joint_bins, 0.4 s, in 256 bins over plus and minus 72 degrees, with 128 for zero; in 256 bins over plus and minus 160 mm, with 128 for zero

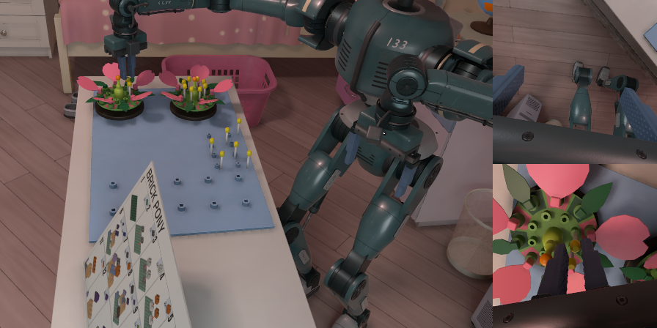R joints 71 71 -65 69 -97 94 84, 460 -556 109, 0 1 -100, -100 -4 0, 17. L joints 120 57 -101 110 -70 97 -127, 409 252 257, 0 0 -100, 0 -100 0, 110. Torso joints 360. Base. Camera 1157 625 858, -57 -55 -61, -74 66 10

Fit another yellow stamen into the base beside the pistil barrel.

132 130 132 149 130 138 140 48 128 128 128 128 128 128 128 255 128 128 128 128
